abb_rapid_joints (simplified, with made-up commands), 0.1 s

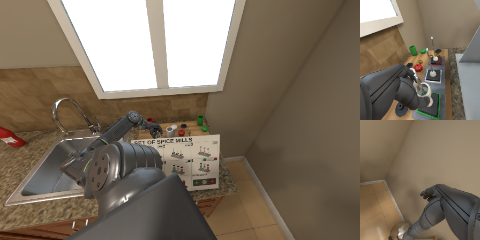R joints -9 133 44 118 111 -68 54, 429 -199 1472, 0 0 -100, 100 0 0, 81, tips 13 -10 103, 18 89 104, 3 90 105, -11 90 102, -24 88 86. L joints -45 39 54 90 95 -64 -30, 243 568 1037, 8 -38 -92, -98 -21 0, 19, tips 13 -17 104, 13 -59 105, 5 -38 53, -8 -35 47, -18 -35 43. Torso joints 941. Base. Head 58 42. Camera 95 73 1618, 39 63 -67, 85 -53 0
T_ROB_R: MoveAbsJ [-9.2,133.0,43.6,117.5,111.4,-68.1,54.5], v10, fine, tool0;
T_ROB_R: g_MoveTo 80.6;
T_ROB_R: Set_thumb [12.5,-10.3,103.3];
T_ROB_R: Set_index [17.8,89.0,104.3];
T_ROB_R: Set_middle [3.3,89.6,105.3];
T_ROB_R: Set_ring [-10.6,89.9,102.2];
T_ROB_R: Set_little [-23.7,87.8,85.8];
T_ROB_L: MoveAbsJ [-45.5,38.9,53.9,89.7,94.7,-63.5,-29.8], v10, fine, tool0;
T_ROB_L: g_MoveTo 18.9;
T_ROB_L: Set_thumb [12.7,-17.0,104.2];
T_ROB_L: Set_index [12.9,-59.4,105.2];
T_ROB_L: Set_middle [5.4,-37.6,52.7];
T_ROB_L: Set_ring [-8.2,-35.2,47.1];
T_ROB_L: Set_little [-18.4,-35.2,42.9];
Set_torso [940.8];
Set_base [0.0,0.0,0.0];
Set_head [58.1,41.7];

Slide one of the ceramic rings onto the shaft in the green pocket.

T_ROB_L: MoveAbsJ [-42.2,38.0,49.0,84.6,94.4,-60.7,-34.7], v300, fine, tool0;
T_ROB_L: g_MoveTo 3.6;
T_ROB_L: Set_thumb [13.6,-31.7,101.1];
T_ROB_L: Set_index [13.9,-46.2,101.3];
T_ROB_L: Set_ring [-8.3,-35.3,46.8];
T_ROB_L: Set_little [-17.8,-34.4,43.5];
